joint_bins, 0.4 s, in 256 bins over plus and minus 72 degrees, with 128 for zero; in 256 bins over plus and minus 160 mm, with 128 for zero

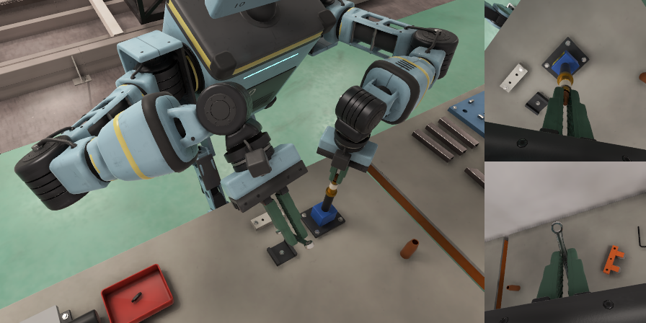R joints 130 60 -71 116 -108 84 63, 554 -288 1208, 76 5 -65, -8 -98 -16, 8. L joints 123 11 -86 96 -82 94 -159, 439 -20 1014, 0 0 -100, 91 41 0, 7. Torso joints 419. Base. Camera 713 -511 1691, -50 39 -77, 60 80 2

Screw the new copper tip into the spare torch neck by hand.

128 128 128 128 128 128 128 0 128 128 128 129 128 128 129 47 128 128 128 128
